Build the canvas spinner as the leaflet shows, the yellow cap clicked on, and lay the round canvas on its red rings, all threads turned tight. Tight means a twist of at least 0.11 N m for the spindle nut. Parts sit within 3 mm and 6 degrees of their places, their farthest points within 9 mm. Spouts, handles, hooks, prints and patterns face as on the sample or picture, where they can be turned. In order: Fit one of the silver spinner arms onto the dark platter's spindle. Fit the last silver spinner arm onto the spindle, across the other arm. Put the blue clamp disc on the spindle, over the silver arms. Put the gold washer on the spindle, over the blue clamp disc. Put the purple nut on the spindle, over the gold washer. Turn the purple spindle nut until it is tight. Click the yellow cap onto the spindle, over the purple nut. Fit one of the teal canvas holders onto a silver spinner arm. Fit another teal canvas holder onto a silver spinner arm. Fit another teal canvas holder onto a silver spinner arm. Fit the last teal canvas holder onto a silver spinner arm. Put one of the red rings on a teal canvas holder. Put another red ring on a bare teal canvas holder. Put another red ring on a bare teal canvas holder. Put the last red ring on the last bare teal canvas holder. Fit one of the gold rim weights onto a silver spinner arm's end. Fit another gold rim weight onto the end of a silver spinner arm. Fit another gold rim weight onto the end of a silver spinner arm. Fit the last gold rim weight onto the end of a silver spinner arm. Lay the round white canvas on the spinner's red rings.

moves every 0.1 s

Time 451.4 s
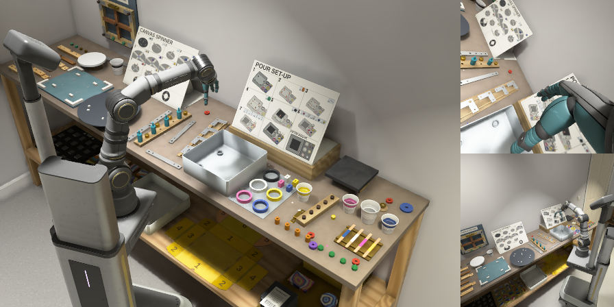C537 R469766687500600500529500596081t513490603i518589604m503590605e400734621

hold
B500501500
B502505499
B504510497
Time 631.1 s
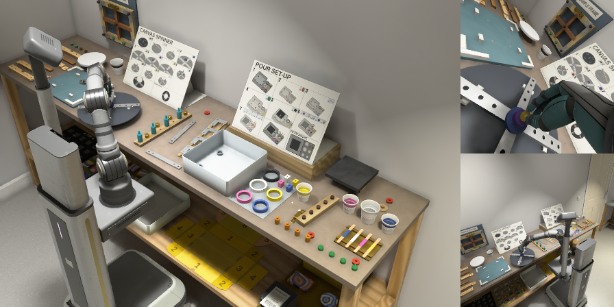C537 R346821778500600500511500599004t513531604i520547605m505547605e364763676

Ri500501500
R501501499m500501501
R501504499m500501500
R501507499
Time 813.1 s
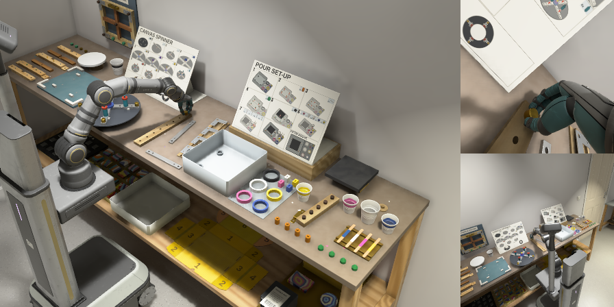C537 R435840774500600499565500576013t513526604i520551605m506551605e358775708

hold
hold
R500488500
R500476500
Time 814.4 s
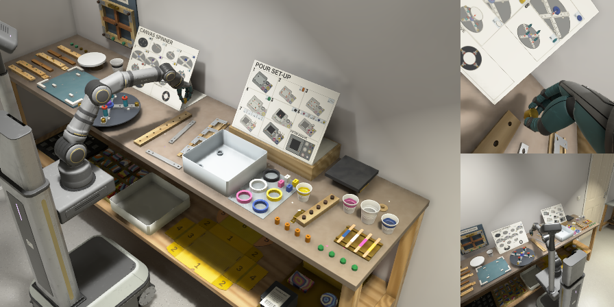C537 R435823774500600499565500576013t513526604i520551605m505551605e357774707

B500505500
B500513500
B500522500
B500531500
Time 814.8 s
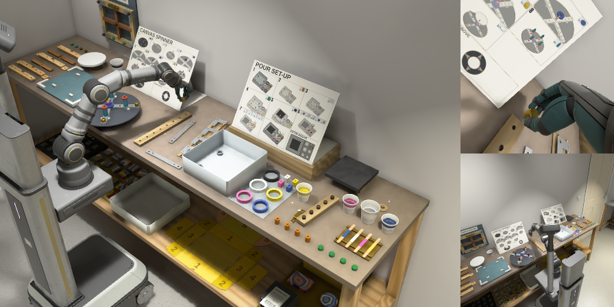C537 R432823777500600499565500576013t513526604i520551605m505551605e353774711

B500539500
B501547500
B501553500
B500559500
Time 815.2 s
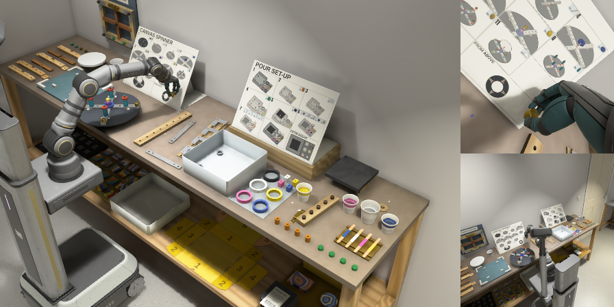C537 R420823788500600499565500576013t513526604i520551605m505551605e339774723

R499499500 B500564500
B501568500
B501570500
B500571500
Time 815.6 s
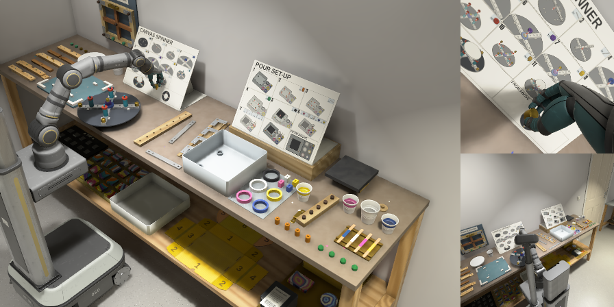C537 R396823809500600499565500576013t513526604i520551605m505551605e317774742

B500571500
B500570500
B501568500
B501564500
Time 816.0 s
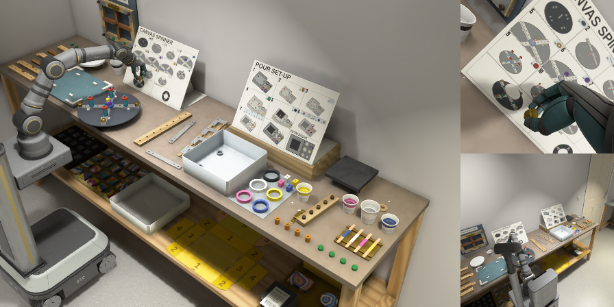C537 R376823826500600499565500576013t513526604i520551605m505551605e294774761

B500560500
B500554500
B500547500
B501539501
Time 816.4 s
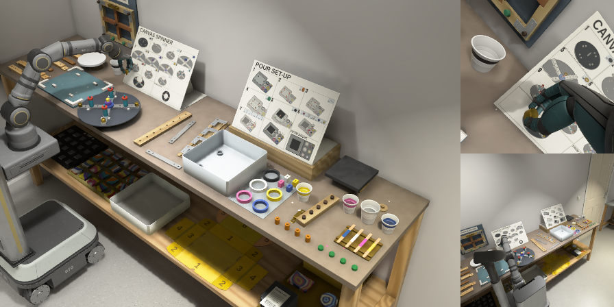C537 R357823842500600499565500576013t513526604i520551605m505551605e277774777

B500531500
B500523500
B500513500
hold
